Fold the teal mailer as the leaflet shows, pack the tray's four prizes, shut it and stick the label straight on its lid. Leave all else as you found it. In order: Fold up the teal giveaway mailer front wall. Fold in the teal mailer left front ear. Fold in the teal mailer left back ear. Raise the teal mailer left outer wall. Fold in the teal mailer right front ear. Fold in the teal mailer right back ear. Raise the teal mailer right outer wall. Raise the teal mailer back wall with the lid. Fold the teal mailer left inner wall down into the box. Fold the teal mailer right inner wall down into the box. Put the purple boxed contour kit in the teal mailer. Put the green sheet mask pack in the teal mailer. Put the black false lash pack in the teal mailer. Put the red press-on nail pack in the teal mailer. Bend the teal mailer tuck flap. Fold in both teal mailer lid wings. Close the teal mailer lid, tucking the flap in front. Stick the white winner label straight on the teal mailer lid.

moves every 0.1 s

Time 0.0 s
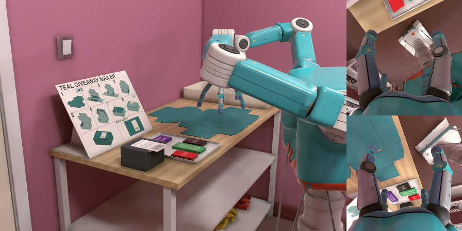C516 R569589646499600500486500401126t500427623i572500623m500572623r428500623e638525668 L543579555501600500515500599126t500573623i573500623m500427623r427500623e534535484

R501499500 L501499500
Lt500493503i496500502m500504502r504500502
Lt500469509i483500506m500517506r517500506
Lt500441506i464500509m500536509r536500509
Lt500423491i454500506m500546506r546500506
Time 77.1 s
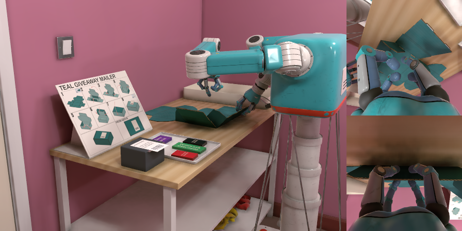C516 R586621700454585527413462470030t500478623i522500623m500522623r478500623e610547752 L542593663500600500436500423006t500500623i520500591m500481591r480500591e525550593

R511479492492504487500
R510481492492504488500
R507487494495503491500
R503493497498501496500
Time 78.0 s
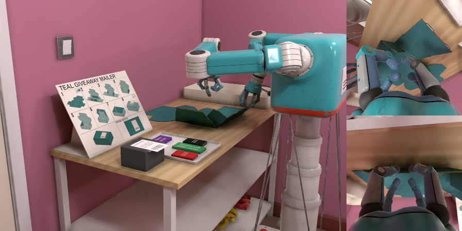C516 R590614696472594519405476478030t500478623i522500623m500522623r478500623e612541755 L543593663500600500436500423006t500500624i520500591m500481591r480500591e525550593

Lt500553505i539500532m500461532r461500532
Lt500557498i547500522m500452522r453500522
Lt500541495i535500509m500464509r465500509
Lt500525493i519500500m500481500r481500500
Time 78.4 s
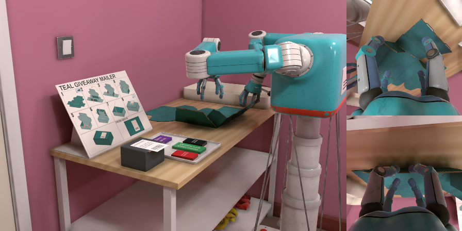C516 R590614696472594519405476478030t500478623i522500623m500522623r478500623e612542755 L543593663500600500436500423112t500561628i564500625m500435625r436500625e525550593

Li508500499m500492499r492500499
Li504500499m500496499r496500499
hold
Rt500507500i499500502m500499502r501500501
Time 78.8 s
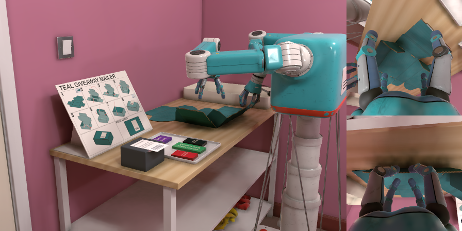C516 R590614696472594519405476478030t500478623i522500623m500522623r478500623e612542755 L543593663500600500436500423126t500572624i572500623m500428624r428500623e525550593

Rt500521499i500500505m500498504r498500505
Rt500536492i501500507m500497506r503500506
Rt500537487i497500506m500500506r503500506
Ri495500503m500496503r506500502
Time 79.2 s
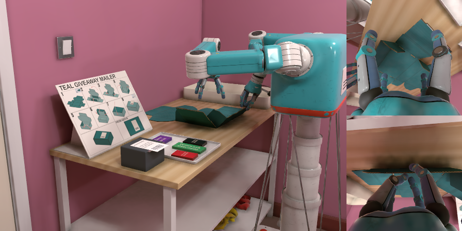C516 R590614696472594519405476478000t500510619i524500630m500522630r477500630e612542755 L543593663500600500436500423126t500573623i573500623m500427623r427500623e525550593

hold
Rt500505497m500499500
Rt500501499i496500497m500492496r503500498
Rt500496502i495500487m500493487r505500488
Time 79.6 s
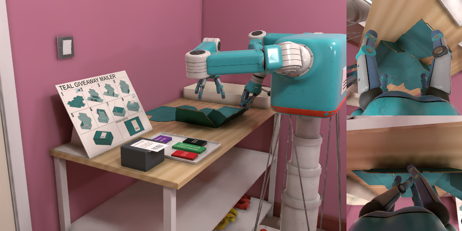C516 R590614696472594519405476478000t500518615i518500630m500523631r483500630e612542755 L543593663500600500436500423126t500573623i573500623m500427623r427500623e525550593

Rt500488506i498500472m500493471r502500473
Rt500486507i502500465m500496464r498500465
Rt500483509i508500475m500496468r492500475
Rt500489506i507500485
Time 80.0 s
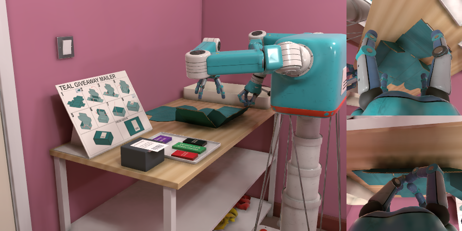C516 R590614696472594519405476478000t500506621i514500597m500517599r486500597e612542755 L543593663500600500436500423126t500573623i573500623m500427623r427500623e525550593

Rt500494502m500503493
Ri503500497m500502498r497500497
R501499501r498500497 L501499501t500496500i496500500m500504500r504500500
R506497506499499499500e506494507 L499502508t500488500i488500500m500512500r512500500
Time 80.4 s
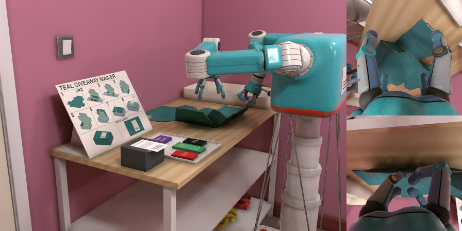C516 R590614697472594519405476478005t500500623i519500591m500519592r481500593e612541755 L543593663500600500436500423126t500572623i572500623m500427623r428500623e525550593

R512495512499497497500 L496505516500499500500r512500500
R517493519499495496500 L493508525500497500500t500490499i489500499m500510499r511500499
R521494524498494495500 L491510532500497500500t500494499i490500499m500510499r511500499
R523498527498493494500 L490512538500497501500t500494500i489500500m500511500r511500500
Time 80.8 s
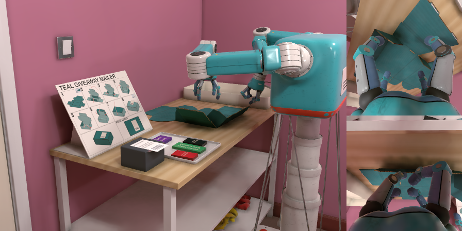C516 R597612705476596515406481472006t500500623i519500591m500519591r480500591e621537764 L539597674500600500438500421103t500558623i557500623m500442623r443500623e527552603

R523502526498493494500 L489513542500496501500t500495500i488500500m500512500r512500500
R521505523498494495500 L488514543500496500500t500494500i487500500m500512500r513500500
R517507519498495496500e526496515 L488514542501496501500t500493500i488500500m500512500r512500500
R513507515499496496500e512480504 L490516538501497501500t500492500i490500500m500511500r506500500
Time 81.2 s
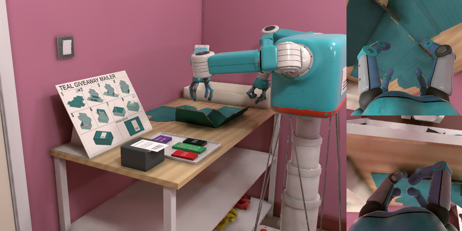C516 R606614715483598510408487464006t500500623i519500591m500519591r480500591e635535774 L534604693500600500443500418082t500551623i543500623m500456623r457500623e533553620

R510505510499497497500e495454488 L490518534501497501500t500491500i495500500m500505500r505500500
R506502506e489454483 L492525525t500491500i496500500m500504500r504500500
R503499503e494477490 L496534514501499500500i499500500m500501500r501500500
Re498495497 L499539506t500491498i484500496m500517496r516500496
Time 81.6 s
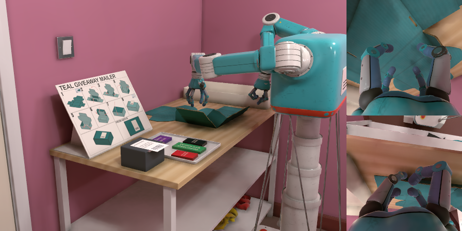C516 R609616718485598509408490461006t500500623i519500591m500519591r480500591e633520770 L531613704500600500446500416067t500542623i538500623m500461623r462500623e541558633

L500537501t500497500i499500500m500502500r501500500
R500498500 L500531499500500501500t500490498i487500497m500513497r513500497
L501525499t500500501i507500502m500493502r494500502
L501520500m500494501r495500501
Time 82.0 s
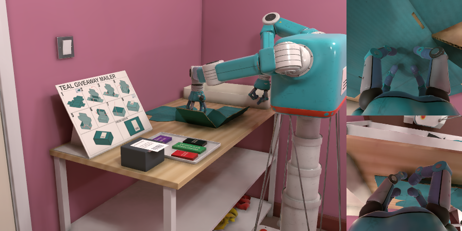C516 R609616719485598509408490461006t500500623i519500591m500519591r480500591e633520770 L531629705500600500446500416050t500534622i529500622m500471622r470500622e545565634

L501515500
L501511499
L501511499i505500501m500494501r495500501
Li506500502m500493502
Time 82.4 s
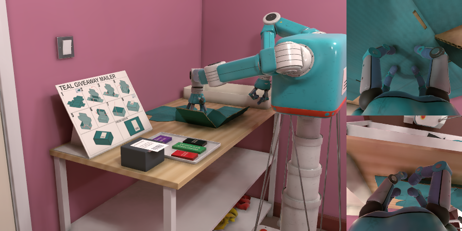C516 R609616718485598509408490461006t500500623i519500591m500519591r480500591e633520770 L531632705500600500446500416055t500536623i533500622m500468622r467500622e546566635

Li507500502m500492502r494500502
Lt500501501i508500503m500491503r493500502
Li509500503m500490503r492500502
Lt500502501m500489503r491500502
R498499501 Li510500503m500488503
Li511500503m500487503r491500502
Li512500503m500486503r490500502
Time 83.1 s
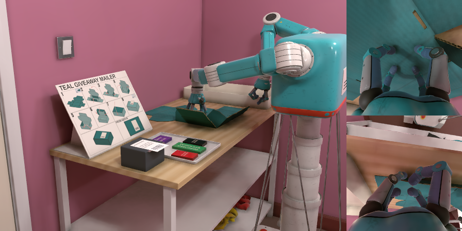C516 R609616718485598509408490461006t500500623i519500591m500519591r480500591e633520770 L531632705500600500446500416055t500536623i533500622m500467622r465500623e546566635

Li513500502m500485502
Lt500502500i514500502m500485502
R498501501 Lm500484502r490500501
R495505503 Li515500502m500485502
R492510506 Li515500502m500484502
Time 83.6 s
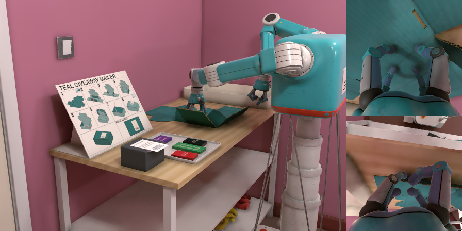C516 R608617719485598509408490461006t500500623i519500591m500519591r480500591e632521770 L531632705500600501446501416059t500537623i534500622m500465622r463500623e546566635

R489513508 Li516500502r492500501
R487515508 Li516500502
R487515508 Li517500502m500485502
R487513509 Lr494500501
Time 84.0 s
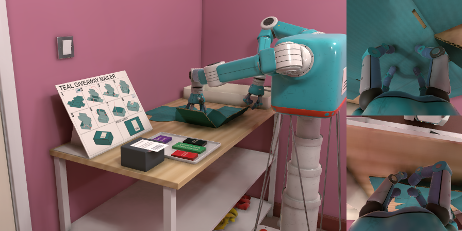C516 R602624723485598509408490461006t500500623i519500591m500519591r480500591e631525770 L530632705500600501446501416061t500537623i535500622m500463623r461500623e546566635

R488505509 Li517500502m500485502r495500501
R487497508500498499500
R483489510500493498500 Li517500503r496500502
R479485512500488497500 Lt500500501
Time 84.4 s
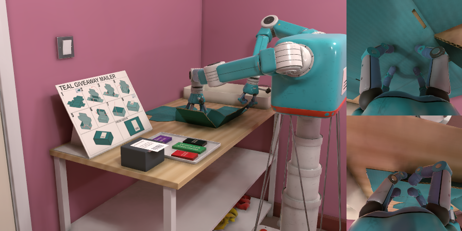C516 R596623727487599508411492455006t500499623i519500591m500519591r480500591e631523769 L530632705500600501446501416062t500538623i536500623m500462623r461500623e546566635

R478486509499487496500 Lm500485502r497500501
R479490505499488496500t500501500 Lt500499500i509500502m500494502r499500501
R479492504499488497500e493492492 Lm500496501r499500500
R478492503499488497500t500503499e492494492 Lt500499499r499500500
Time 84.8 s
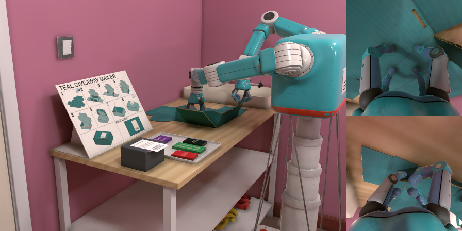C516 R588619729491599505420496441008t500498624i519500591m500519591r480500591e629518767 L530632705500600501446501416063t500537624i537500623m500461623r462500624e546566635

R477492498499486496500 Lm500497501r501500500
R477493492499484495500t500503499
R479494486498483496500t500503499 Lm500498501
R483495482498483496500t500503498
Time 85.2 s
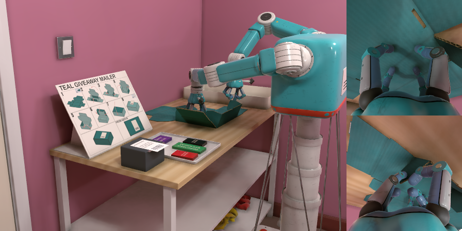C516 R577616724498600501438500422006t500499624i519500591m500519591r480500591e624519763 L530632705500600501446501416063t500537623i537500623m500461623r462500623e546566635

R487498478498482497500t500503498 Lm500499501
R490500474499481499500t500503498 Lr502500500
R496503472500481500500e484503485 Lm500500501
R502505471500482500500e485503485
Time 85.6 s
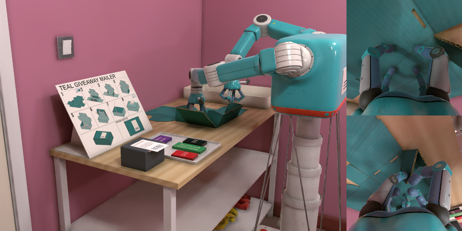C516 R575617713500600500463500407005t500501623i519500591m500519591r480500591e617522757 L530632705500600501446501416063t500537623i537500623m500461623r462500623e546566635

R507506475500485500500e488502487 Lm500501501r503500500
R509507481500488500500
R510508485500490500500 Lm500502501
R508506491499494500500t500501499 Lm500503501r504500500
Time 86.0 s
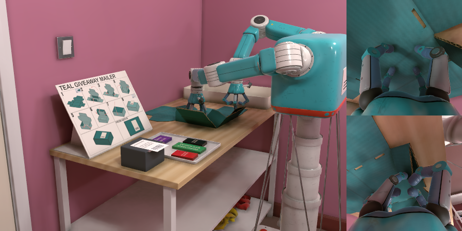C516 R579620704500600501479501402004t500501623i519500591m500519591r480500591e612523752 L530632705500600501446501416063t500537623i537500623m500461623r462500623e546566635

R499497504499504500500
R493490515500512500500t500499500 Lm500504501
R494489519500513500500 Lr504500499
R498492518500512500500 Li509500502
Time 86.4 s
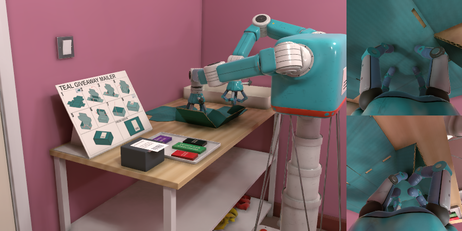C516 R577617710500600500465500406005t500501622i519500591m500519591r480500591e615522755 L530632705500600501446501416063t500537623i537500623m500461623r464500623e546566635

R500493517500511500500t500499501 Lm500505501
R500494516500511500500 Lr499500500
R503496515500511500500 Lm500506501
R506498515500511500500e509494506 Lr498500501
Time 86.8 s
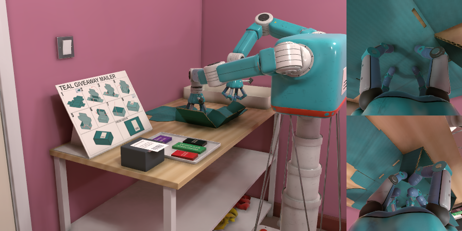C516 R578615717499600500449500414005t500500623i519500591m500519591r480500591e619520759 L530632705501600501446502416062t500537623i537500623m500461623r465500623e546566635

R507498515501511500500
R508496513501510501500 Lm500506500
R514492510501511502500 Lm500507500r499500500
R521487507501511502500
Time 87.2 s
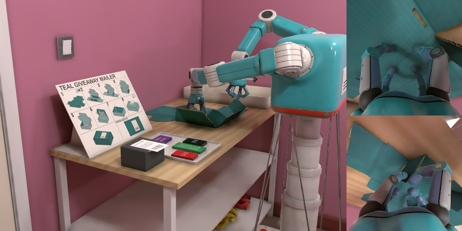C516 R583613722497600502435500424005t500500623i519500591m500519591r480500591e625516762 L530632706501600501446502416062t500537623i537500623m500462623r464500623e546566635

R523478499501508502500
R521474493501504501500
R512483495 Lm500508500r499500500
R503495499
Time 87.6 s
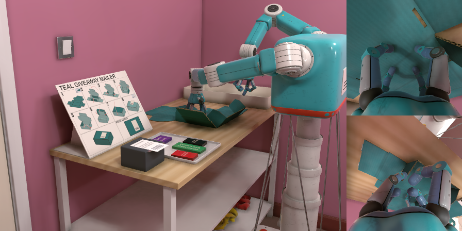C516 R590605721496600503431499427005t500500623i519500591m500519591r480500591e631509764 L530632706501600501446502416062t500537623i537500623m500462623r464500623e546566635

R500500500
hold
R499500501499502500500 Lm500508500
R494500506499508501500
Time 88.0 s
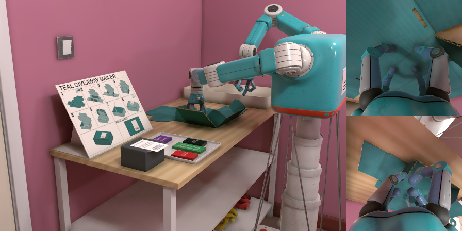C516 R590605721496600502429499429005t500500623i519500591m500519591r480500591e631509764 L530632706501600501446502416061t500537623i537500623m500462623r463500623e546566635

R489501511498513502500 Lm500509499
R488502512497516503500
R488501512497517503500e503501503
R488501512498516503500 Lm500508500
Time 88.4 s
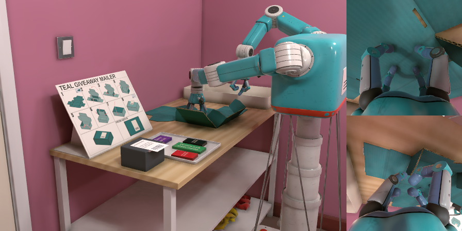C516 R586606726492600500416494446005t500500623i519500591m500519591r480500591e633511766 L531632706501600501446501416057t500537623i537500623m500467623r463500623e546566635

R488501512498516503500 Li509500503r500500501
R489502513498517503500 Lm500502501
R488502513497517503500 Lm500500501
R487502513497516502500 Lm500499501
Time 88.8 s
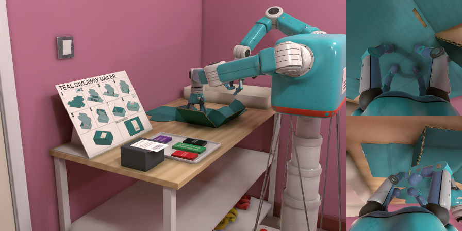C516 R580607732487599499405487472005t500500623i519500591m500519591r480500591e634512767 L531632705500600501446501416055t500537623i536500623m500469623r463500623e546566635

R487502513498516502500 Lm500498501
R487504514499517502500 Lm500497501
R487506515500517501500 Lm500496501
R486508517501516500500e490504495 Lm500495501r501500501
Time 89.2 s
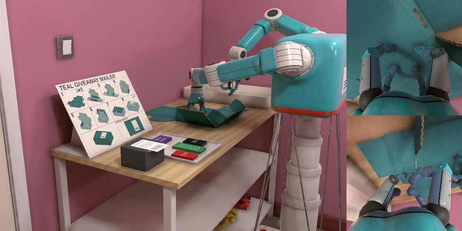C516 R574609738485599502401485497005t500500623i519500591m500519591r480500591e634515768 L531632705500600501446501416055t500537623i536500623m500469623r463500623e546566635

R484511519503516498500e486506493 Li510500503m500494501
R483512520504516497500e484510493 Lm500493501
R483514521504516496500e482513492 Lm500492501
R484514522504516496500 Lm500492500
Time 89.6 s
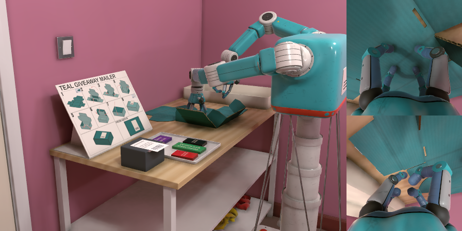C516 R567615747491599510403489521005t500500623i519500591m500519591r480500591e627519765 L531632706500600501446501416058t500537623i537500623m500465623r463500623e546566635

R483515522505516496500
R483515521505515496500
R484515521505515496500 Lr501500500
R484516520504515497500
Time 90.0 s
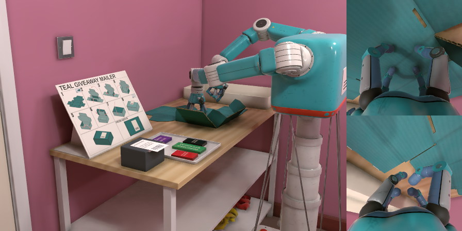C516 R560622757501598518410493543005t500500623i519500591m500519591r480500591e619527761 L531632706500600500446500416063t500537623i537500623m500460623r463500623e546566636

R486519517504513497500 Lm500499501
R491520512503508498500 Lm500500501
R496520506501503499500 Li510500502
R499516502501501500500 Lm500501501
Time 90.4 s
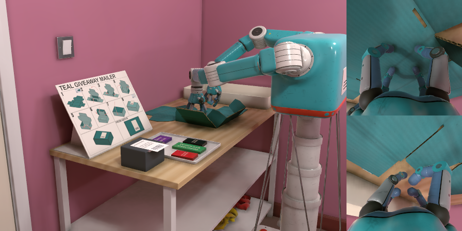C516 R557631761506598521415494552005t500500623i519500591m500519591r480500591e614537757 L531632706501600501446501416063t500537623i537500623m500460623r463500623e546566636

R499512499e495507495
R496507494e494504493 Lm500502501
R493503489e493504492 Li511500502m500503501
R492502488t500497502e494503492
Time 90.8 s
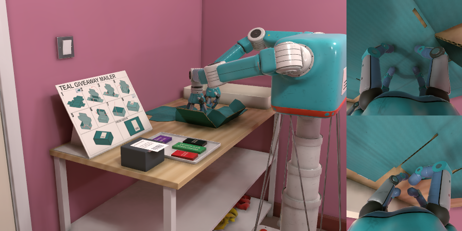C516 R555633758505597522415493552002t500503621i519500591m500519591r480500591e611539754 L531632706501600501446501416063t500537623i537500623m500460623r463500623e546566635

R493502490t500496503 Lm500504500
R497502494t500495503
Rt500494503 Lm500505500
hold
Rt500493503 Lm500506500
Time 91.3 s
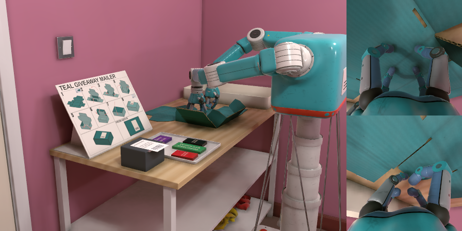C516 R554633758505597523415492553003t500503621i519500591m500519591r480500591e610539753 L531632706501600501446501416063t500537623i537500623m500460623r463500623e546566635

R498502495497499501500t500493504 Lm500507500
R497500494491499505500t500492504
R497499493485499509500 Lm500508500
R497499493483500510500t500493504
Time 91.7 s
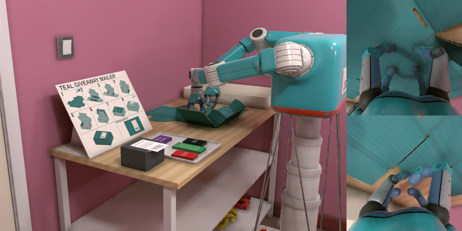C516 R554633758497600509416493554005t500501622i519500591m500519591r480500591e614539758 L531632706500600501445501416062t500537623i537500623m500461623r463500623e546566635

R497499492483500511500t500493504 Lm500509500
R498499493483499511500t500493504
R499498495482499511500
R498496495482499511500
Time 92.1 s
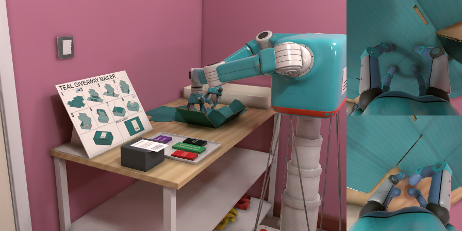C516 R554632757482597485417493556005t500501623i519500591m500519591r480500591e625544768 L531632705501600501445501416059t500537623i539500623m500465623r464500623e546566635

R497493494484499510500e521513514 Li508500502
R497490493486499509500t500492504e518511511 Lr499500500
R496489492487499509500e516509509 Li507500503m500504501
R495489491489499507500
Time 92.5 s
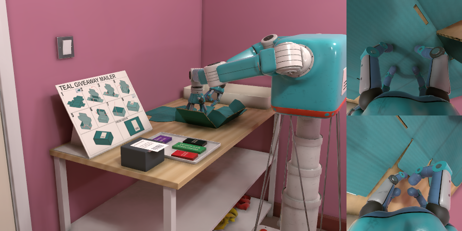C516 R554629757470589467418493557005t500501623i519500591m500519591r480500591e634548774 L531632705501600501445501416058t500537623i539500623m500465623r464500623e546566635

R494488489491499506500 Li506500503m500503501r498500501
R492487487492499505500 Lr499500500
R491487484495498504500 Li505500502
R489488481499493505500 Lm500502500
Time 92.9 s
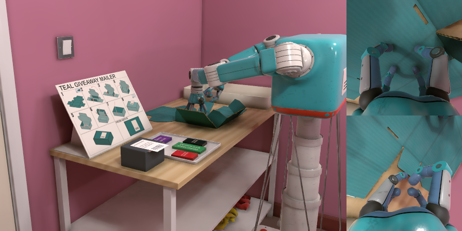C516 R552623755465584460418493557004t500501622i519500591m500519591r480500591e637549775 L531632705501600500445501416058t500537623i539500624m500465623r463500623e546566635

R487489478502487506500t500491505 Li504500502m500501500
R485494475505485505500t500490505
R484499474507486505500t500489506
R484504474508485504500 Li504500502m500500501
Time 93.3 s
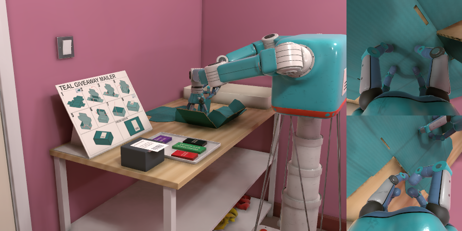C516 R547617746465584459410482540002t500503621i519500591m500519591r480500591e633547774 L531632705501600500446501416058t500537623i538500623m500466623r463500623e546566635

R485508476509485503500t500487507e478499486 Li504500502m500499501
R485501480509486504500t500494502 L501512499m500498501
R487503481508486504500t500498501 Li503500502r500500501
R488508482507486504500 Lm500497501
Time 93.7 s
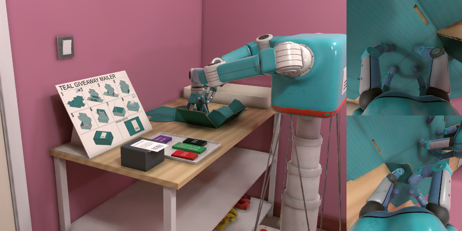C516 R541621736469588463405472513015t500490628i519500591m500519591r480500591e625547767 L531632705501600500445501416058t500537623i538500623m500466623r463500623e546566635

R488511484507486504500t500501500 Li502500502
R490514486506487504500t500503499 Lm500496501
R493515489505488503500t500505498
R495515493505489503500t500506497 Lm500495501
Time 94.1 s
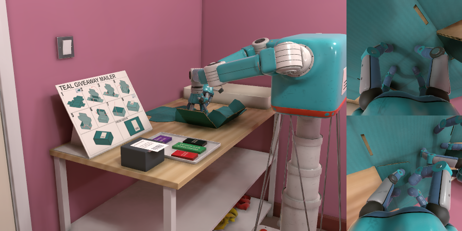C516 R537627730472589465406467491012t500494627i519500591m500519591r480500591e619552762 L531632705501600500445501416058t500537623i538500623m500466623r463500623e546566635

R496511496505490502500t500506497 Li501500502
R500496502505494500500t500505497 Lm500494501
R505481508505499498500e500478504
R511474518504500497500t500503498 Li500500502m500493501
